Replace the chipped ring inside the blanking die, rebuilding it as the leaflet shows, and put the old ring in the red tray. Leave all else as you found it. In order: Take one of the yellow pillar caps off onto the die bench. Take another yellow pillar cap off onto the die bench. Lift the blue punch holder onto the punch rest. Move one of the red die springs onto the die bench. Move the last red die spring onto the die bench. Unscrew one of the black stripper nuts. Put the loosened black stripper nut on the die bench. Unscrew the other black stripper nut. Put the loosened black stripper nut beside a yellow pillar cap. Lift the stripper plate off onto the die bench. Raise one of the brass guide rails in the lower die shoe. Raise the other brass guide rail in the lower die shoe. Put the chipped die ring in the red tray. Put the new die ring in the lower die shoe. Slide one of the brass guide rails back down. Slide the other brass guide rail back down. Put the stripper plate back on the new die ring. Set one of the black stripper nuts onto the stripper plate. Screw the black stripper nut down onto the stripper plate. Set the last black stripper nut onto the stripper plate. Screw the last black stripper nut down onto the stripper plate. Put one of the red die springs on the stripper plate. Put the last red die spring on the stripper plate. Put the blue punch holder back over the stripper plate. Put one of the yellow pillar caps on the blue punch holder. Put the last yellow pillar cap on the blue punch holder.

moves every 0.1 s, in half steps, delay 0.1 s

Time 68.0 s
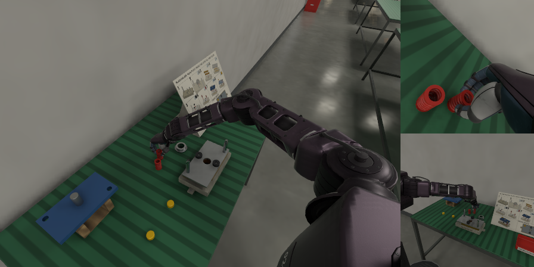C543 R460662390500600500412500547019t513523604i519555605m505555605r491536547l482535543e537582369

R501502498
Rt500511497i500496499
R501502498t500511497
Rt500509498i500497499m500495498
Rt500503500i500499500m500498500
Rt500499500i500501500m500501500
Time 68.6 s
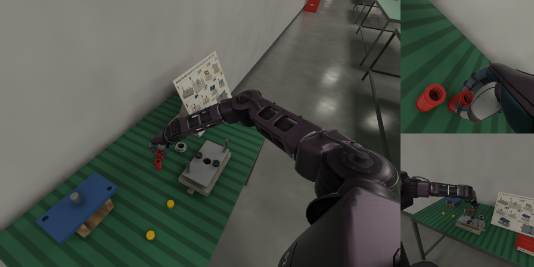C543 R460662390499600500412499547020t513522604i520555605m505555605r491536547l482535543e537582369

Rt500497500i500504500m500503500
Rt500495500i500506500m500505500
Rt500491500i500510501m500511500r500499503l500500502
Rt500493500i500507501m500508500l500499503
Rr500499506l501498505
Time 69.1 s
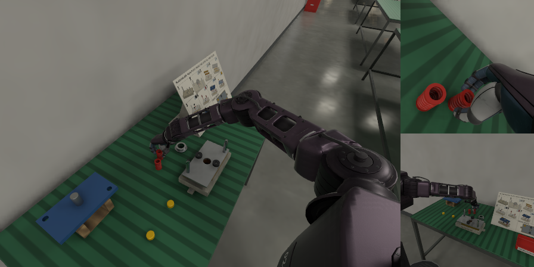C543 R460663390499600500412499547032t513517605i520561605m505561605r491536547l482535543e537583369

Ri500502500r500499503l500499503
Rl500500502
Rr500500502l500500501
Rl501500501
Rl501500501
Rr500500502l500500501
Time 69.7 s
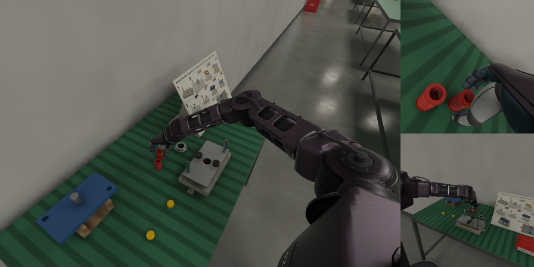C543 R460663390499600500412499547041t513512604i520566606m505566605r491534554l482533549e537583369

Rl500500501
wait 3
R503498497
hold
R503498497
R503498497
hold
hold
R501472498m501501500e505476507
